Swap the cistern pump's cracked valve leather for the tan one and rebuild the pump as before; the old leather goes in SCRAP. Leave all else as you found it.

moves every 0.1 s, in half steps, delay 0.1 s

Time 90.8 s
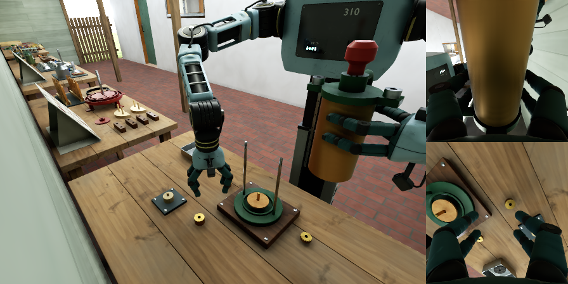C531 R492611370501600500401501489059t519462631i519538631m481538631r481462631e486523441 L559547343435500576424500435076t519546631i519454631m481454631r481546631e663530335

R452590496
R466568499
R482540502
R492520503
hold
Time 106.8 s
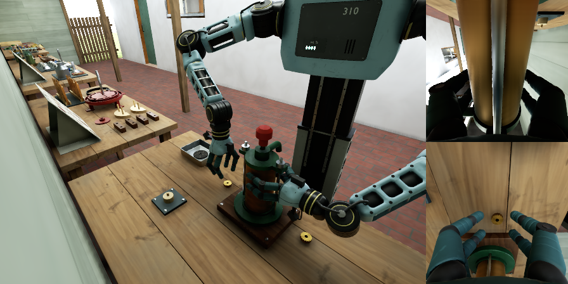C531 R505626411504600495575500566042t519471631i519529631m481529631r481471631e481529476 L531603375435500576424500435076t519546631i519454631m481454631r481546631e629560350

L503500503
hold
hold
hold
L503490503
hold
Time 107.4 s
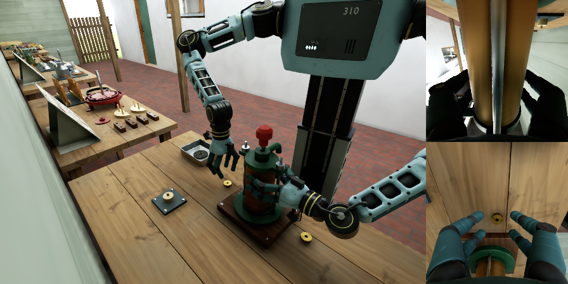C531 R505626411504600495575500566042t519471631i519529631m481529631r481471631e481529475 L531604375435500576424500435076t519546631i519454631m481454631r481546631e628560351

hold
hold
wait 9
L505498502t500478498i500534495m500534495r500466495
Lt500498500i500503500m500503500r500497500
Lt500502500i500498500m500498500r500502500
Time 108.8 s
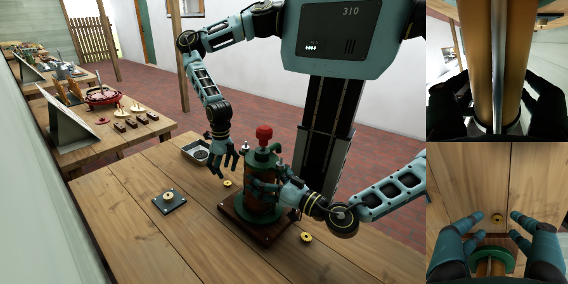C531 R505626411504600494575500566042t519471631i519529631m481529631r481471631e481529476 L531604375434500576424500434077t519546631i519453631m481453631r481546631e628561351

Lt500504500i500496500m500496500r500504500
Lt500509500i500491500m500491500r500508500
Lt499510500i500490500m500490500r500510500
R502498499 L502502499t499507500i500494500m500493500r500508500
Lt500502500m500497500r500503500
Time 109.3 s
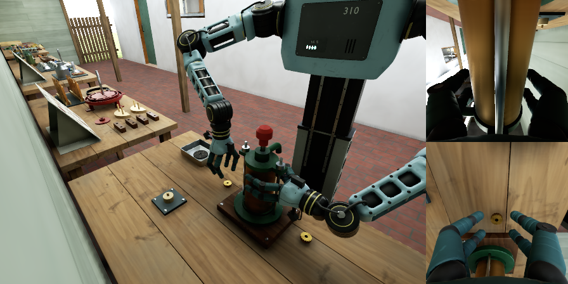C531 R505625412504600494575500566042t519471631i519530631m481529631r481471631e481529475 L531603375435500576424500435097t519557631i519444631m481444631r481556631e628560351

L506500494
L521502480r500499500
L539504459499500498500r500499500
L559504437497500497500t500499500
L569502425487500488500
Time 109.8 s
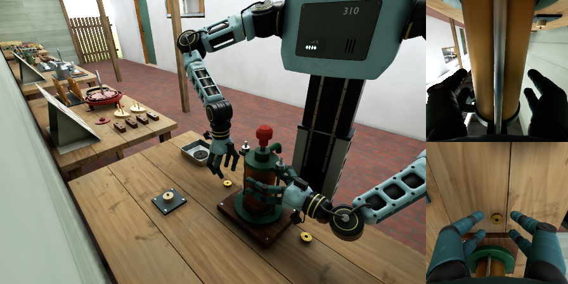C531 R505625412504600494575500566042t519471631i519529631m481529631r481471631e481529475 L534604371435501576424500435098t519558631i519443631m481443631r481557631e631559349

L570504429470500474500
L566506439451500458500
L560508454436500444500
L556510459427500437500
L551510465424500433500
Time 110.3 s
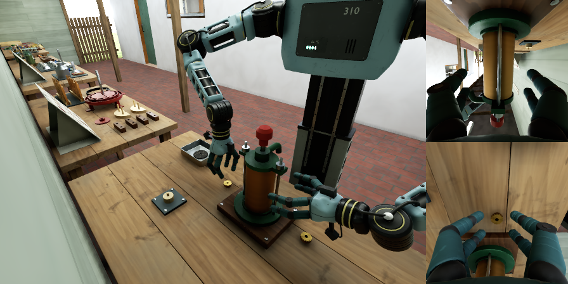C531 R505625411504600494575500566042t519471631i519529631m481529631r481471631e481529475 L546606359438531572424501435097t519557631i519443631m481443631r481557631e642549340

L549510466421500432500
L548510466421500432500
L545514465419500433500
L543520466421500432500
L537532466428500440500e401444490
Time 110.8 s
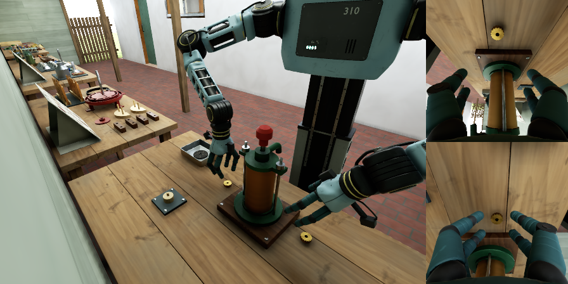C531 R505625411504600495575500566042t519471631i519529631m481529631r481471631e481529475 L557611352467585540425501434097t519557631i519443631m481443631r481557631e642527329

L527552474444500456500
L517566481464500470500
L512566492
L508552497491500493500
L504532501
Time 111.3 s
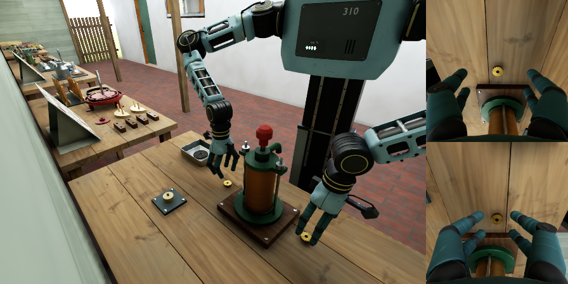C531 R505625412504600494575500566042t519471631i519529631m481529631r481471631e481529475 L563622346495600507425501434097t519557631i519443631m481443631r481557631e626524329

L503516501
hold
hold
hold
hold
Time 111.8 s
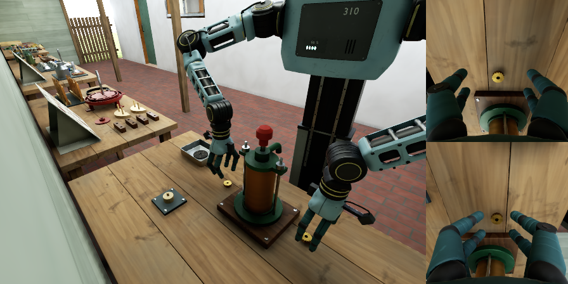C531 R505625412504600494575500566042t519471631i519529631m481529631r481471631e481529475 L563625346496600506425500434097t519557631i519443631m481443631r481557631e625525330

hold
L502500499
L503500497
L502500495
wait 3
R503508501 L501508502t500494500i500504500m500505500r500495500
R501518502 L501518502t500487500i500511500m500512500r500488500
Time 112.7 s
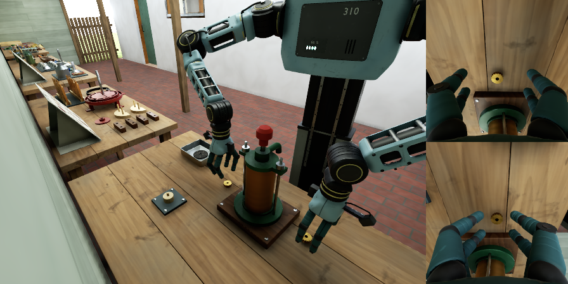C531 R505625412504600494575500566042t519471631i519529631m481529631r481471631e481529475 L563626345496600506425500434097t519557631i519443631m481443631r481557631e625525330

R501532502 L501532502t500487500i500511500r500488500
R499542503 L501542502t500487500i500511500m500511500r500488500
R501548502 L501548502t500487500i500511500m500511500r500488500
R501546502 L501546502t500487500i500511500m500512500r500488500
R501540502 L501538502498500501500t500495500i500511500m500512500r500488500
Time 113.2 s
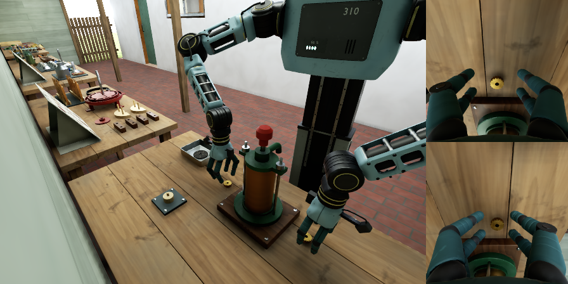C531 R505633412505600495575500566042t519471631i519529631m481529631r481471631e482533473 L562633345496600506425501434062t519537631i519458631m481458631r481540631e623530332

R501530502 L501530502t500495500i500511500m500511500r500494500
Li500505500m500505500r500495500
L501508502i500505500m500504500r500496500
R503502501 Lt500493499i500511498m500511498r500488498
Lt500499500i500502500m500502500r500498500
